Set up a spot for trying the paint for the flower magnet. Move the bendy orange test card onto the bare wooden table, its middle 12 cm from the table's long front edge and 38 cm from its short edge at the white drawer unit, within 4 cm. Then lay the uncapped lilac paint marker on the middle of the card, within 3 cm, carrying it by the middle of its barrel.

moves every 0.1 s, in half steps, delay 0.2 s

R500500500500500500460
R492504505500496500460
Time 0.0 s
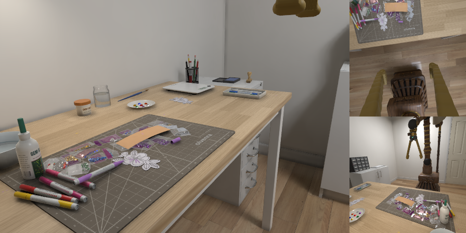C518 R554495366500600500558500582140

R477512514500488500460
R458524527500478500500
R443534538500470500460
R431542545502466500460
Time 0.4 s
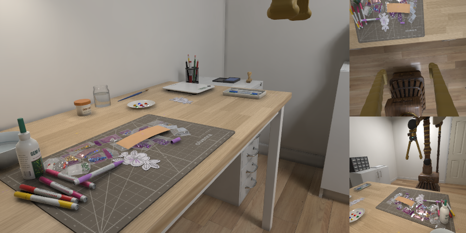C518 R549498370500600500549500587131

R425546549502464502460
R420546553502462502460
R418546555502462502460
R420548553502464502466
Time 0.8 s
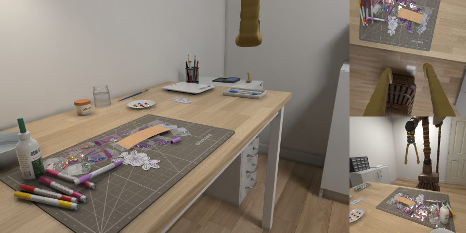C518 R535506379501600500527500596101

R420548553502464502500
R420546553502462502500
R420546553502462504500
R422550551502464504500
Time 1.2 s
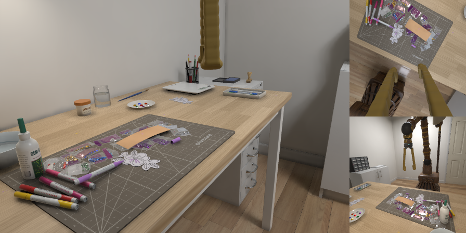C518 R514518392501600500495500600062

R422552551504464502500
R425556549504464502500
R429562547502464504500
R433568546502462504500
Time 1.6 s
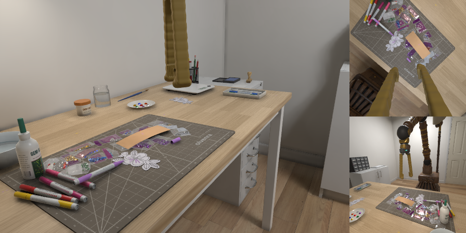C518 R499528402501600501470500595062

R439572542502462502500
R450572533504464502500
R462570523504464504500
R475560516502468504500
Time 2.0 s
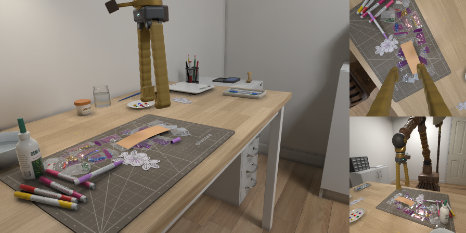C518 R485544411501600500444500583062

R485552509502476502500
R494540504502486502500
R498528502
R500514502
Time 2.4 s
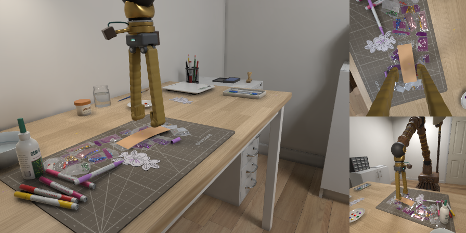C518 R479558414499600501427499568062

hold
hold
hold
hold
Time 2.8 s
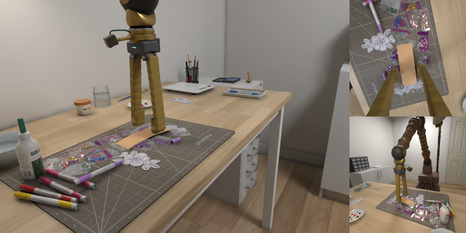C518 R479560414499600501427498568062

R498508500
R498516498
R500518498
R500514500
R500510500
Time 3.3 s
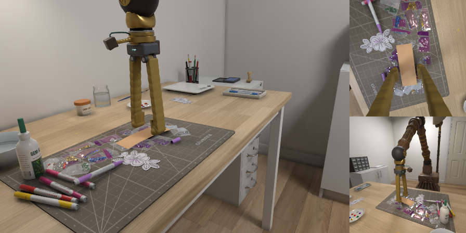C518 R479562414499600502427498568062

R500506500
hold
hold
hold
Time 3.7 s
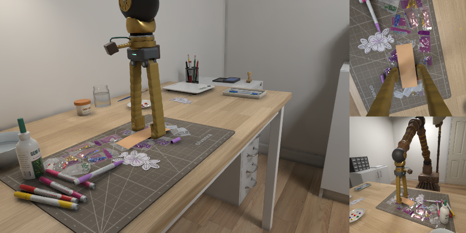C518 R479565414498600502427498568062

R500500500500500500483
hold
R500498500
hold
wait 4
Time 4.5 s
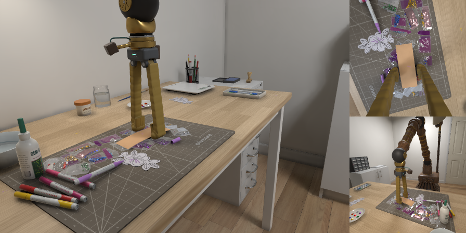C518 R479565414498600502427498568062

hold
hold
hold
hold
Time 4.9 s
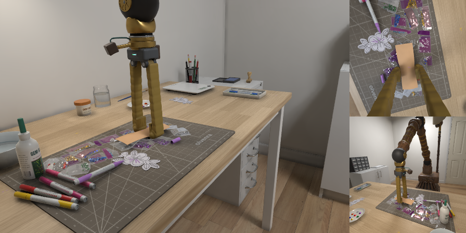C518 R479565414498600502427498568046

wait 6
R500494500
R500486498
R500472498
R500460500
R500458502
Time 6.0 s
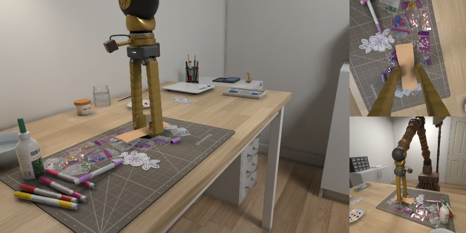C518 R479561414498600502427498568046

R500462500
R500474500
R500490500
hold
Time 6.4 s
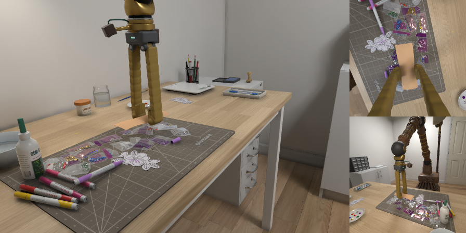C518 R479554414498600502427498568046

hold
R515498511500498500500
R533498522
R552498538498496500500
R567498551
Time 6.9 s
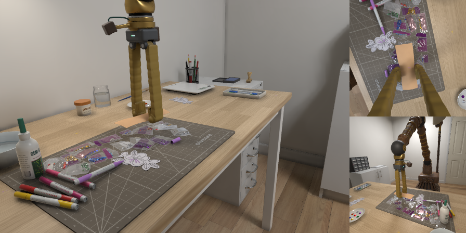C518 R481553416498600502426498567046

R578496555500496498500
R584496560500496498500
R584496562500496498500
R584496562500496498500
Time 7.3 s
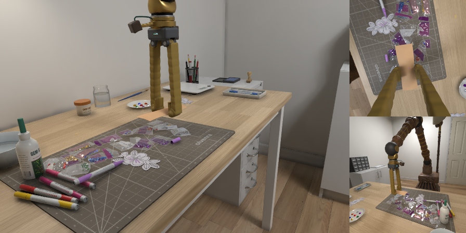C518 R497553427499600501424499565046

R586498560502496498500
R586498560502494498500
R584496562500494498500
R584496562500496498500
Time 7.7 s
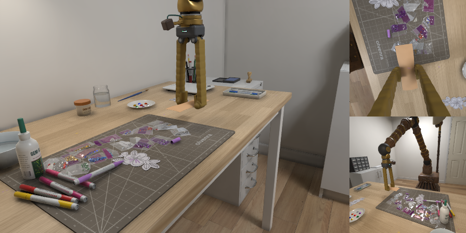C518 R516553441498600500422499563046

R586498562500496496500
R584498560500496496500
R580506558502496498500
R576518555502496498500
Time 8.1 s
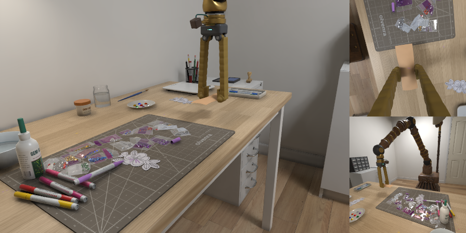C518 R532552454499600499420500560046

R561534544
R542544531
R525546518502498498500
R511542509
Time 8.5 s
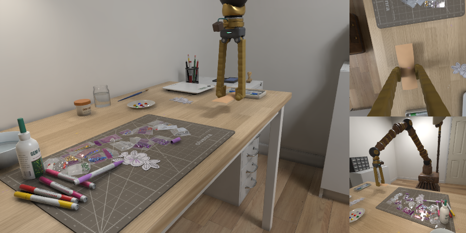C518 R549558467499600499418500558046

R506532502
R502520500
hold
R500502500
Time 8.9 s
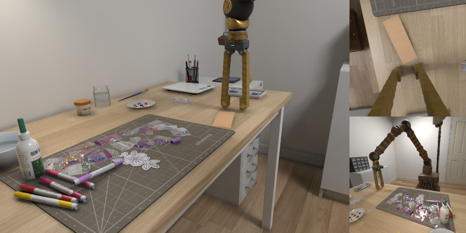C518 R552566468500600500418500557045

hold
hold
R500484498500500500520
R498468494500498500500
R488464473500488500500
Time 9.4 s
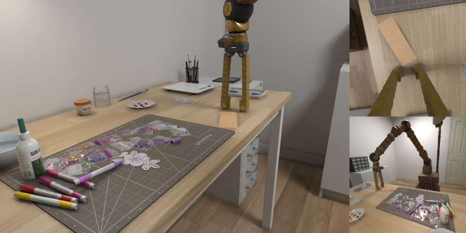C518 R552566468500600500418500557045

R475472448500478500500
R470482438500474500500
R470494436498472500500
R474502440498470500500
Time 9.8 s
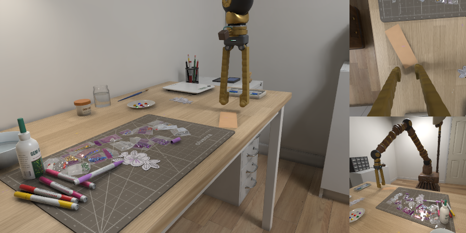C518 R549560462500600501413500550051

R476504446498472500500
R481514461498476500500
R488524471500480500500
R495528484500488500500
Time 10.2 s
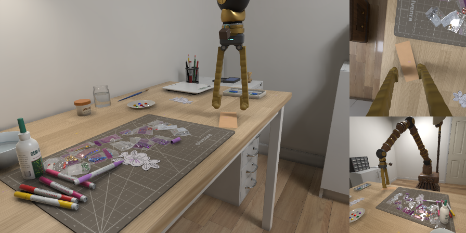C518 R543560448500600500404500527065

R496524494
R498518498
R500510500
hold
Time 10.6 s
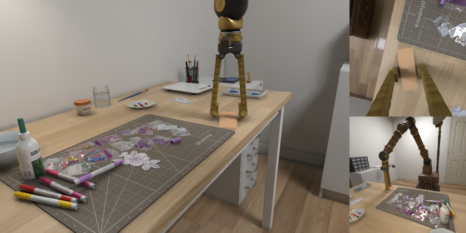C518 R541566445501600501402500520065

hold
R500500500500500500479
R500502500
hold
hold
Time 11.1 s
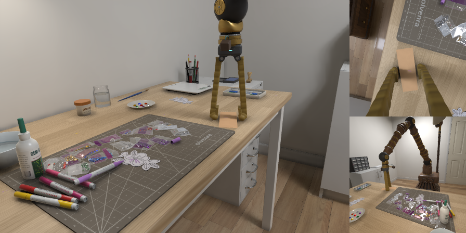C518 R542567445500600500402500520065

hold
hold
hold
hold
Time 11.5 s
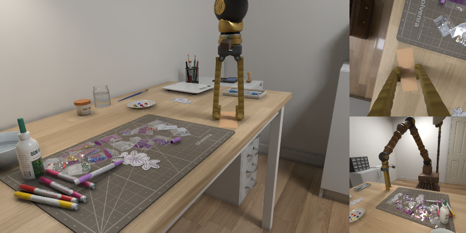C518 R541567445500600500402500520045

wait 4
R502502500
R502492500
R502482500
R500484500
hold
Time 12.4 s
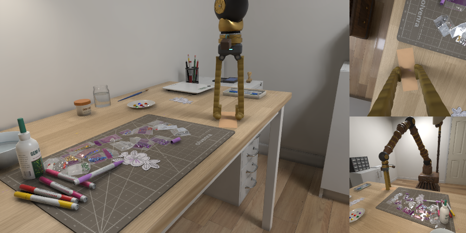C518 R542565445500600500402500520044

hold
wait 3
R500506500
R500514502
R500514502
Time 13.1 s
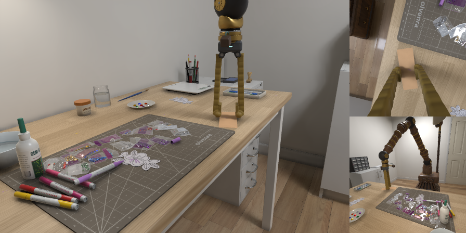C518 R542564445500600500402500520044

R500508500500498502500
hold
hold
R500504500500500500490
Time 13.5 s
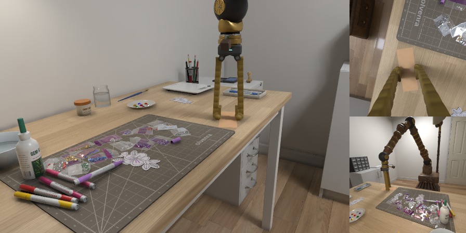C518 R541567445500600500402500519044

R500504500500500500490
R500502500500500500490
hold
R500504500500500500490
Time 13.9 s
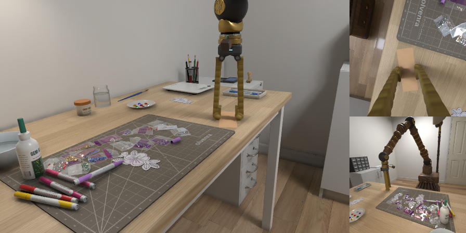C518 R541567445500600500402500519044

R500504498500500500490
R500504498500500500490
R500504500500500500490
R500504500500500500490
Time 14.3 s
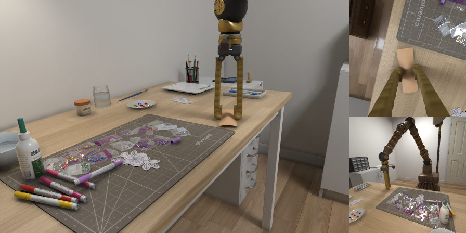C518 R541567445500600500402500519033

R502504498500500500490
hold
R500504500500500500496
hold
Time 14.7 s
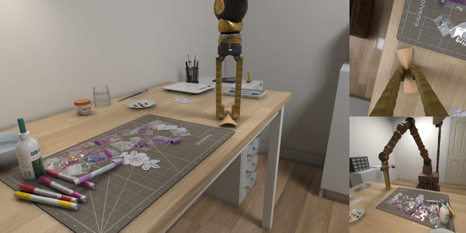C518 R541566445500600500402500519019

hold
hold
hold
R502492502
R505482508500502500500
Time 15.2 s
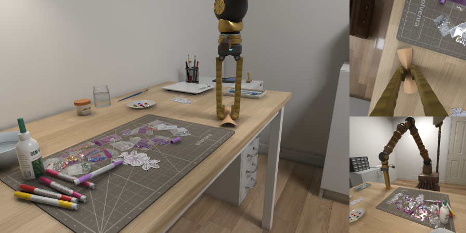C518 R541566445500600500402500519017

R512482527500510500500
R521488546500520500500
R524494554500526500500
R524498554500528500500
